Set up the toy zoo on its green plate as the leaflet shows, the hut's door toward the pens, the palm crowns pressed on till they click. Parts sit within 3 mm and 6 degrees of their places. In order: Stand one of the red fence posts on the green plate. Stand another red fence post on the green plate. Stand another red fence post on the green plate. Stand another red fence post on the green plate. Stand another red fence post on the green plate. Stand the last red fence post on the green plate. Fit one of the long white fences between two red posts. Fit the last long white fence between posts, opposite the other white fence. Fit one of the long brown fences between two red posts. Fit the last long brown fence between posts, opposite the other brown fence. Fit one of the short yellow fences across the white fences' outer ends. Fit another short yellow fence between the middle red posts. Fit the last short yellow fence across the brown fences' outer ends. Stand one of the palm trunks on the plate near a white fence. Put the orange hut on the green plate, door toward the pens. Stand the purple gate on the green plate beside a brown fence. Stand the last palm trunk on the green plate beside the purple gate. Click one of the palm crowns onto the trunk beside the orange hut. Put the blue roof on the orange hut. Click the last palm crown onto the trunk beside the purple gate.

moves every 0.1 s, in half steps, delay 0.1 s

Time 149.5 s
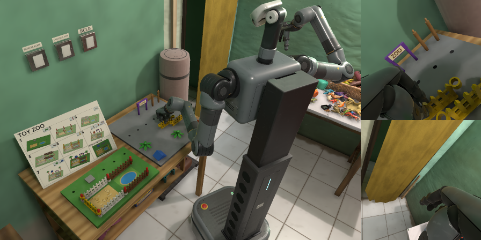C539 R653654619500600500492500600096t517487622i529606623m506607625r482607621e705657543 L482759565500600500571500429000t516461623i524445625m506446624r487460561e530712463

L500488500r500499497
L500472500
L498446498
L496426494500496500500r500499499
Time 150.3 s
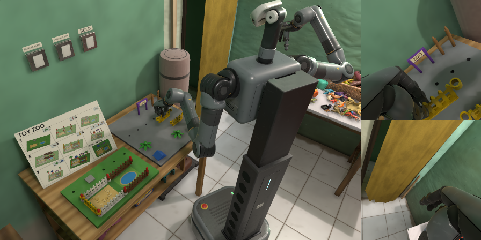C539 R653654619500600500492500600096t517487622i529606623m506607625r482607621e705657543 L477740554500600501581501441000t516461624i524445625m506446624r487458557e532711458

L462500404498464500500e511484442
L462500404498464500500e516484451
L462500406500464500500e526486461
L464500408500464500500e531488469
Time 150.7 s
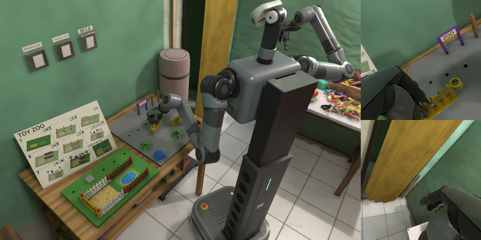C539 R653654619500600500492500600096t517487622i529606623m506607625r482607621e705657543 L469740533500600501594500465000t516461624i524445625m506446624r487458557e536707447

L464500406498464500500e527486471
L462500406498464500500e514482465
L462500406500464500500e504480462
L462500406500464500500e509484472
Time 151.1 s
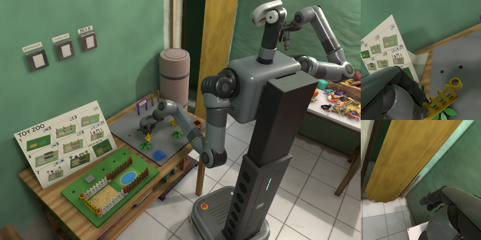C539 R653654619500600500492500600096t517487622i529606623m506607625r482607621e705657543 L460740512500600501600500492000t516461624i524445625m506446624r487458557e539704439

L462500406498464500500e517490485
L462500406498464500500e516494493
L464500406500462500500e507490484
L464500406500464500500e499490484
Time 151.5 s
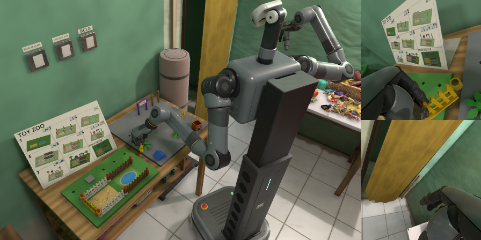C539 R653654619500600500492500600096t517487622i529606623m506607625r482607621e705657543 L451740489501600501597499523000t516461624i524445625m506446624r487458557e542701436

L460500406498464500500e498494492
L462500406498464500500e498500500
L462500406498464500500e494502502
L462500406498464500500e488502501
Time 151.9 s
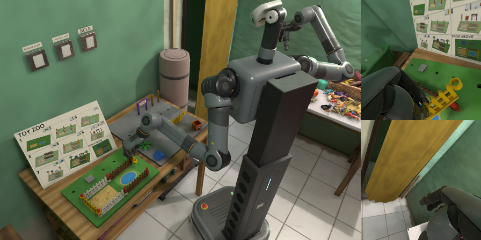C539 R653654619500600500492500600096t517487622i529606623m506607625r482607621e705657543 L442740468501600501587499549000t516461624i524445625m506446624r487458557e542701435

L462498408498464500500e482502501
L464498408500464502500e478502501
L466500412500466502500
L469502423498470500500
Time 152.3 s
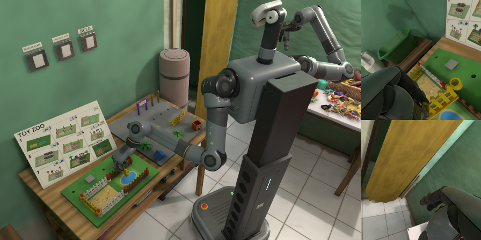C539 R653654619500600500492500600096t517487622i529606623m506607625r482607621e705657543 L435740451501600501574499568000t516461624i524445625m506446624r487458557e537701435

L480510451498480500500
L491516476498490500500
L496512492
hold
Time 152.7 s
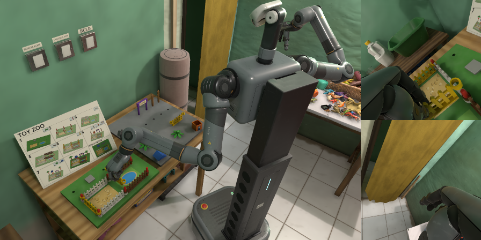C539 R653654619500600500492500600096t517487622i529606623m506607625r482607621e705657543 L432743444501600500567499575000t516461624i524445625m506446624r487458557e534702436

hold
hold
L500508502502498502500
L500516502502498504500
L502524500504498506500
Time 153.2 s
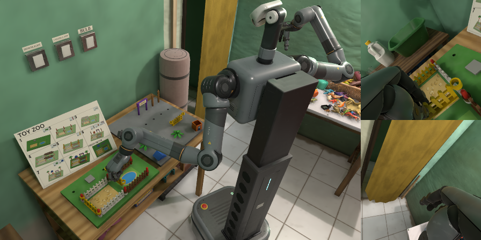C539 R653654619500600500492500600096t517487622i529606623m506607625r482607621e705657543 L432744444500600501566499575000t516461624i524445625m506446624r487458557e535702437

L502528498506498508500
L502524498506498508500e516496495
L504518498504500506500e511490486
L502510498e506494490
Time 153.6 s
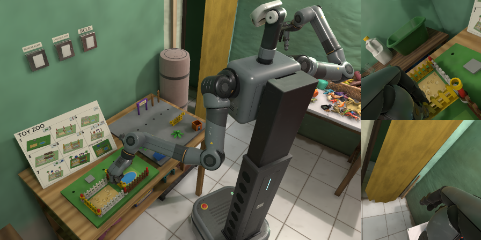C539 R653654619500600500492500600096t517487622i529606623m506607625r482607621e705657543 L432749444495600504565500576000t516461624i524445625m506446624r487458557e538702436

Le502498496
hold
hold
L500500500500498500500
hold
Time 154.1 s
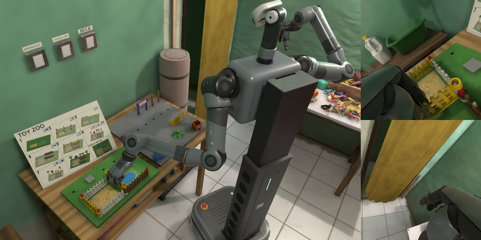C539 R653654619500600500492500600096t517487622i529606623m506607625r482607621e705657543 L432750444494600505565500576000t516461624i524445625m506446624r487458557e538701436

L500502500
L500506500
L500506500
L500506500
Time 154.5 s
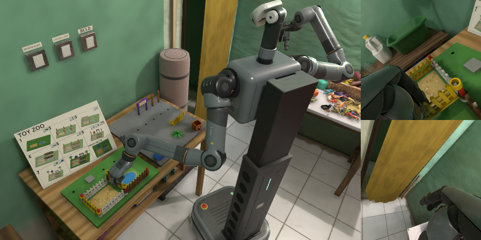C539 R653654619500600500492500600096t517487622i529606623m506607625r482607621e705657543 L432751444494600505565500576000t516461624i524445625m506446624r487458557e538702436

L498504502500500498500
hold
L496500502498500496500
L498502502496500496500
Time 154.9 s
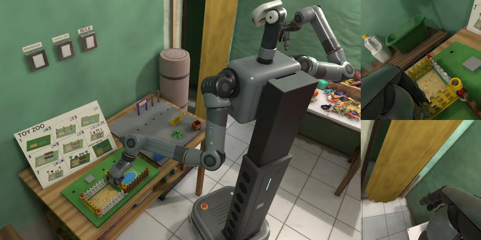C539 R653654619500600500492500600096t517487622i529606623m506607625r482607621e705657543 L432752444496600504565500576000t516461624i524445625m506446624r487458557e537702436

L498504502496500496500
L498504500
L500504500502500502500
L502506498506502506500
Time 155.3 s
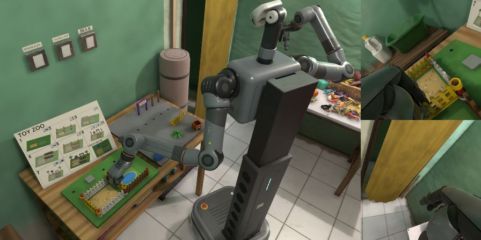C539 R653654619500600500492500600096t517487622i529606623m506607625r482607621e705657543 L431752445497600503565500576000t516461624i524445625m506446624r487458557e536702437

L502506498504502506500
L500506498
L500506500
L500506500
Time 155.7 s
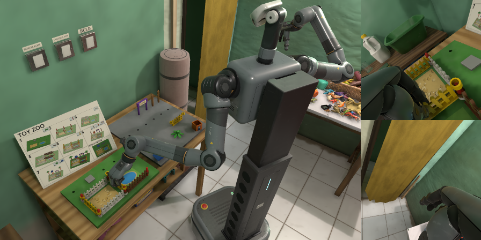C539 R653654619500600500492500600096t517487622i529606623m506607625r482607621e705657543 L432754444494600505566500576000t516461624i524445625m506446624r487458557e538702437

hold
L502502498498500498500
L500502500496500496500
L498502502496500496500
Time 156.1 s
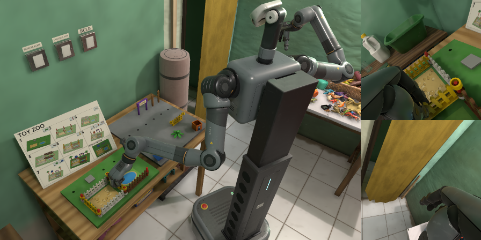C539 R653654619500600500492500600096t517487622i529606623m506607625r482607621e705657543 L432755444495600504566500576000t516461624i524445625m506446624r487458557e537702437

L498502502498500496500
L498504502498500496500
L498514502
L498522502
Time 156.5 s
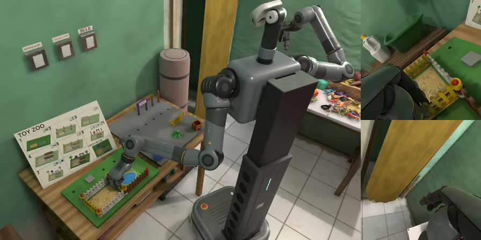C539 R653654619500600500492500600096t517487622i529606623m506607625r482607621e705657543 L431756445498600502565500576000t516461624i524445625m506446624r487458557e535702438

L500516500
L500506500
hold
hold
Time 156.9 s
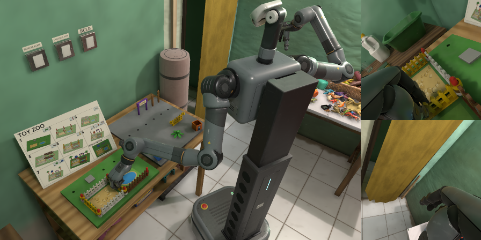C539 R653654619500600500492500600096t517487622i529606623m506607625r482607621e705657543 L431758445498600502566500576000t516461624i524446625m506446624r487458557e535703438

Lt502487496i499508497m500505498
Lt500500499i500501500m500501500
Lt500501500i500499500m500499500
Lt500501500i500498500m500498500
Lt500501500i500498500m500497500
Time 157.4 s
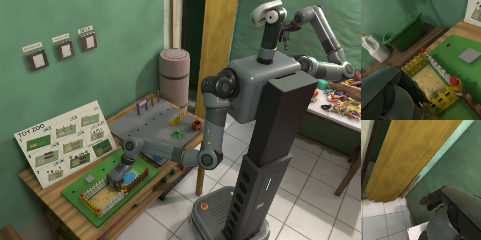C539 R653654619500600500492500600096t517487622i529606623m506607625r482607621e705657543 L431758445498600502565500576003t516464624i524444625m506445624r487458557e535703438

Lt500502500i500497500m500497500
Lt501508500i501491500m500492500r500501503
Lt501507500i501492499r500501505
Lr500501505
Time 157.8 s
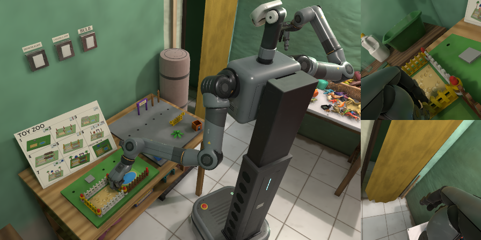C539 R653654619500600500492500600096t517487622i529606623m506607625r482607621e705657543 L431759445498600502565499576013t516468624i525438625m506439624r487459559e535703438

Lt500501500i500499500r500501506
hold
Lr500500503
L500492500
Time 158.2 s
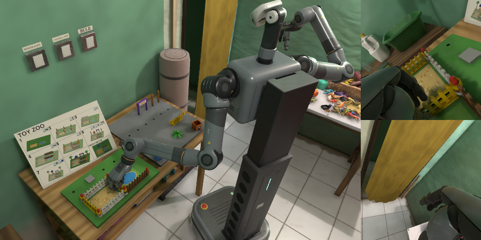C539 R653654619500600500492500600096t517487622i529606623m506607625r482607621e705657543 L431759445498600502565499576019t517471624i525435625m506436624r487460565e535703438

L500480500r500500501
L506462508500502500500
L513442525500508500500e509492484
L526448549498518500500e519490485
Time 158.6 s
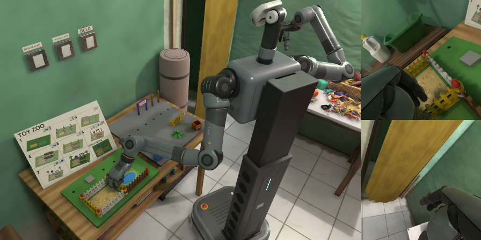C539 R653654619500600500492500600096t517487622i529606623m506607625r482607621e705657543 L433751447498600502567500574019t517471624i525436625m506436624r487460566e537702436

L541474576498528500500e530494491
L548494592500534500500e531490487
L550500598500536500500e519482475
L552500598500536498500e511484476
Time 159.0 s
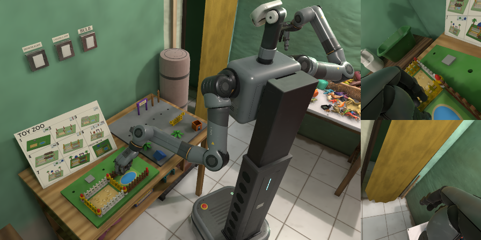C539 R653654619500600500492500600096t517487622i529606623m506607625r482607621e705657543 L441747463498600501581501559019t517471624i525436625m506436624r487460566e542699433

L552502596502534498500e511492488
L550502596502536500500e510498498
L552502598500536500500e506500502
L552500598500536498500e498502504
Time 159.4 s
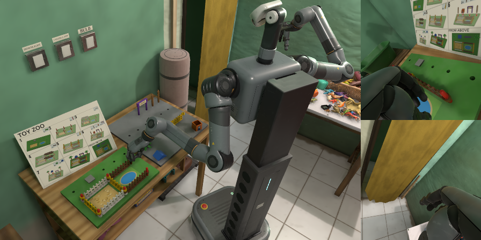C539 R653654619500600500492500600096t517487622i529606623m506607625r482607621e705657543 L453747484498600502594501535019t517471624i525436625m506436624r487460566e544698432

L552500596500536498500e501510514
L552502596500536500500e501514520
L552502598502534500500e493512518
L550500598502534498500
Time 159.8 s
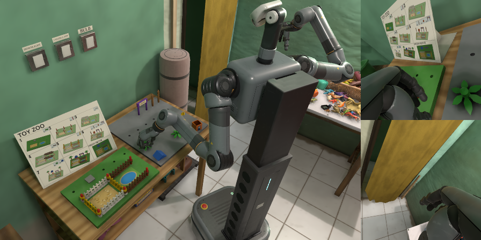C539 R653654619500600500492500600096t517487622i529606623m506607625r482607621e705657543 L465747505499600501600501509019t517471624i525436625m506436624r487460566e543701435

L550500596500536498500
L550500596500536500500
L550500596500534500500
L550500596500534500500e469518533
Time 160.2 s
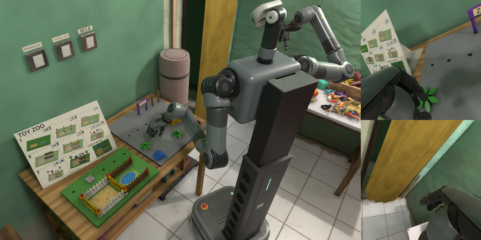C539 R653654619500600500492500600096t517487622i529606623m506607625r482607621e705657543 L476747526499600501599501483019t517471624i525436625m506436624r487460566e539705441

L550500596500536500500e464516536
L550500594500536498500e468518543
L552500596502534498500e470518549
L552500596502534498500
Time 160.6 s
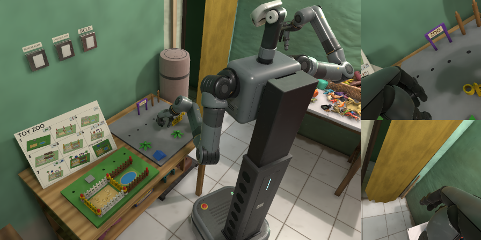C539 R653654619500600500492500600096t517487622i529606623m506607625r482607621e705657543 L487747547500600501590501457019t517471624i525436625m506436624r487460566e531709451

L550500596500536500500
L548500592500534500500
L544504586500530498500
L533510566502524498500
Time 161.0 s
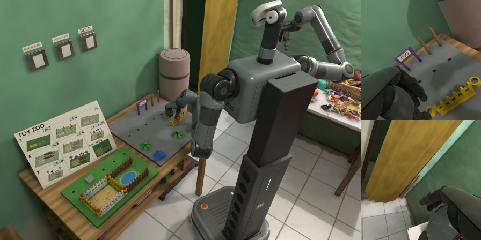C539 R653654619500600500492500600096t517487622i529606623m506607625r482607621e705657543 L499747568500600501577501436019t517471624i525436625m506436624r487460566e526711465

L518520535502514500500
L506520510
hold
hold
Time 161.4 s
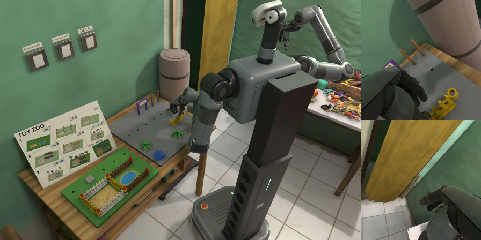C539 R653654619500600500492500600096t517487622i529606623m506607625r482607621e705657543 L502751575500600501571501429019t517471624i525436625m506436624r487460566e525712468

L500500500
hold
L500504500t500497499i500502499m500501500
L498510500500500498500t501493498i500504499m500502499r500500499
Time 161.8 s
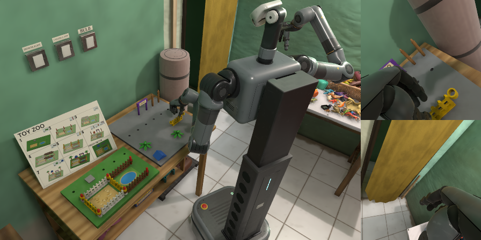C539 R653654619500600500492500600096t517487622i529606623m506607625r482607621e705657543 L502751575500600501571501429016t517469623i525437625m506436624r487460566e526712467

L498520502t500498500i500501500m500501500r500500501
L498530502t500496499i500502499m500501499r500500499
L500532500t500493498i500504499m500503499r500500497
L500524498t500502500i500499500m500501500r500500501
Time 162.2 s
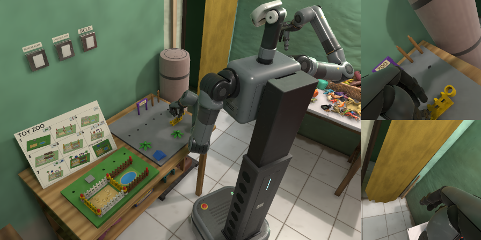C539 R653654619500600500492500600096t517487622i529606623m506607625r482607621e705657543 L502757575501600501571500429009t517464622i525440624m506438623r487460565e526712468

L500514500t500504501i500498501m500500501r500500501
Lr500500502
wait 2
Lt500498500i500503500m500503500
Lt500496500i500505500m500505500
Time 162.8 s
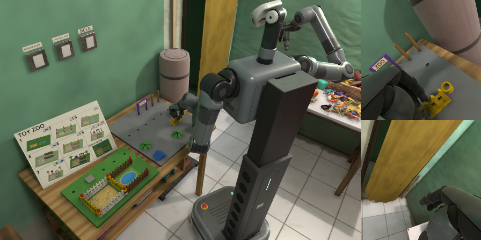C539 R653654619500600500492500600096t517487622i529606623m506607625r482607621e705657543 L502759575501600501571500429014t517468623i525438625m506438624r487460567e526712468

Li500505500m500505500
Lt500497500i499505500m500505500
Lt500497500i499505500m500505500
Lt500497500i499506500m500505500
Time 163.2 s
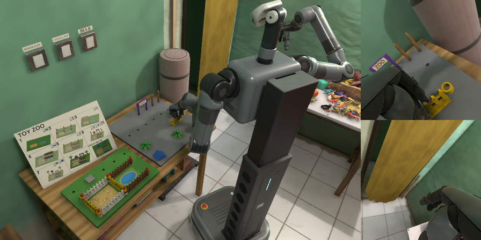C539 R653654619500600500492500600096t517487622i529606623m506607625r482607621e705657543 L502758575501600501571500429004t517464623i524443625m506444625r487460567e526712468

Lt500497499i500503499m500502499
Lt501487496i500506497m500505497r500500498
Lt503477491i499510495m500509495r500500497
Lt503475489i499512494m500510494
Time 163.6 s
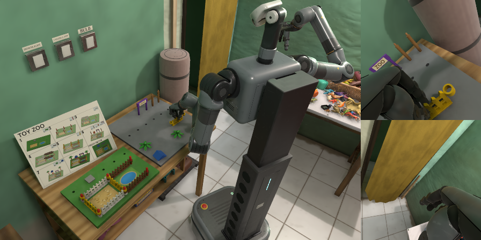C539 R653654619500600500492500600096t517487622i529606623m506607625r482607621e705657543 L502758575501600501571500429000t517463623i524446625m506446624r487460566e526712468

Li499514495m500512494r500500497
Li499514494r500500497
Lr500500497
Lr500500497
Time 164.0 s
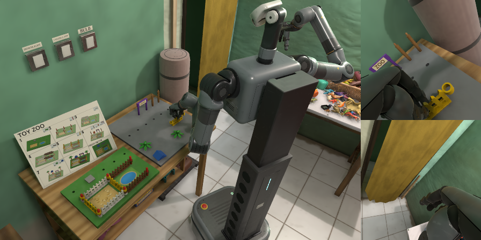C539 R653654619500600500492500600096t517487622i529606623m506607625r482607621e705657543 L502758575501600501571500429000t516461623i524446625m506447624r487460562e526712468

hold
Lt504477490r500499497
L500490500
L500474500e492498500
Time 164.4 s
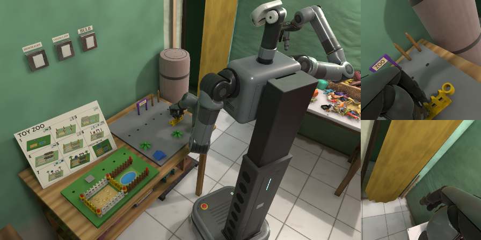C539 R653654619500600500492500600096t517487622i529606623m506607625r482607621e705657543 L502758575501600501571500429000t517461623i524446625m506447624r487459558e526712468

L500448498m500511494r500499499
L498428494500496500500
L487426473500486500500
L476438451498478500500
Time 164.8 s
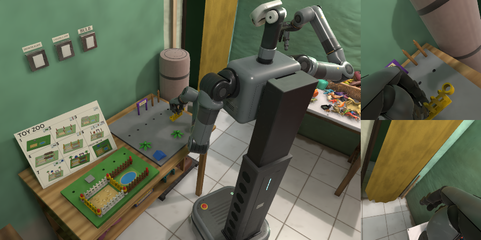C539 R653654619500600500492500600096t517487622i529606623m506607625r482607621e705657543 L501744573501600502574501433000t517461623i524446625m506447624r487458557e526712467

L469464435498470498500
L465488426500466500500
L461500422500464500500
L461500422500464500500e522492459
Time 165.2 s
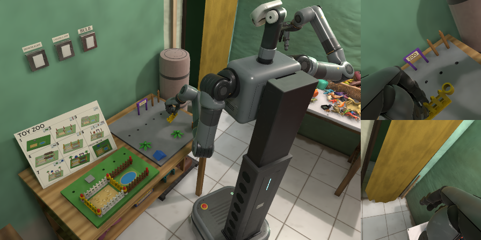C539 R653654619500600500492500600096t517487622i529606623m506607625r482607621e705657543 L493740557501600502588500452000t517461623i524446625m506447624r487458557e531711458

L463500424498464500500e520492461
L463500424498464500500
L461500422498466500500
L463500424500466500500
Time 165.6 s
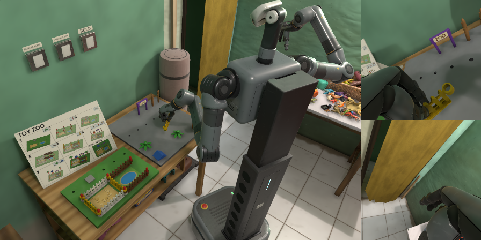C539 R653654619500600500492500600096t517487622i529606623m506607625r482607621e705657543 L485740540501600502597499477000t517461623i524446625m506447624r487458557e536709450

L463502424500464500500e513488471
L463500424498464500500e501486468
L461500422498464500500e499486470
L461500422500464500500e509490476
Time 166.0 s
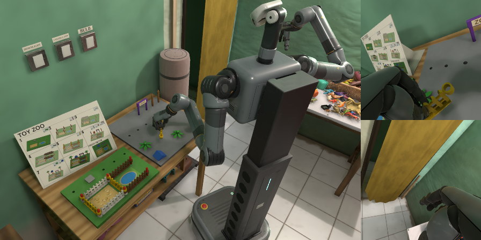C539 R653654619500600500492500600096t517487622i529606623m506607625r482607621e705657543 L476740524502600502600498505000t517461623i524446625m506447624r487458557e539706443

L461500424500466500500e517492485
L463500424498466500500e518494493
L463500424498464500500e507492486
L463500424500464500500e491488478
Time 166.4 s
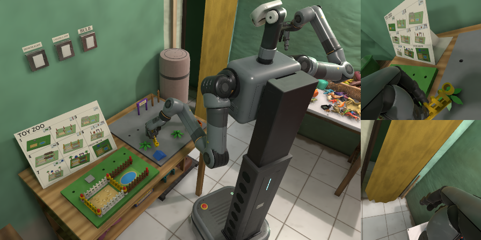C539 R653654619500600500492500600096t517487622i529606623m506607625r482607621e705657543 L467740505501600502594498534000t517461623i524446625m506447624r487458557e542704440

L461500422498464500500e493490482
L461500422498464500500e500498496
L463500424500466500500e504502502
L463498424500466500500e502502504
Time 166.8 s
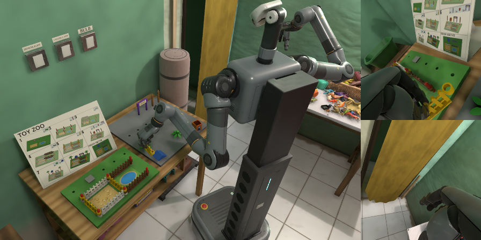C539 R653654619500600500492500600096t517487622i529606623m506607625r482607621e705657543 L458740488501600503582497558000t517461623i524446625m506447624r487458557e541703438

L465498426498466500500e498504508
L467502434498470500500e492504508
L478510457500480500500e490500500
L489518479500490500500e490494492
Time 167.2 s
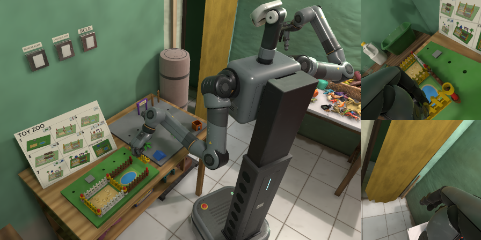C539 R653654619500600500492500600096t517487622i529606623m506607625r482607621e705657543 L452741477502600503570497571000t517461623i524446625m506447624r487458557e540703439

L496512492e494496492
Le498498498
hold
hold
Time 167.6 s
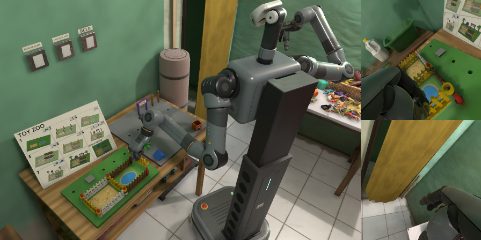C539 R653654619500600500492500600096t517487622i529606623m506607625r482607621e705657543 L452743476501600503569497573000t517461623i524446625m506447624r487458557e540703438

hold
hold
L498506500500496500500
L496514500500494500500
L496522500502494502500
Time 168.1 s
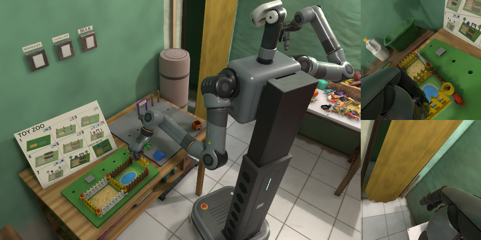C539 R653654619500600500492500600096t517487622i529606623m506607625r482607621e705657543 L452744476501600503567497574000t517461623i524446625m506447624r487458557e539703439

L498528498504496502500
L500526498506498504500e506496492
L502518498504498506500e503490484
L502508498
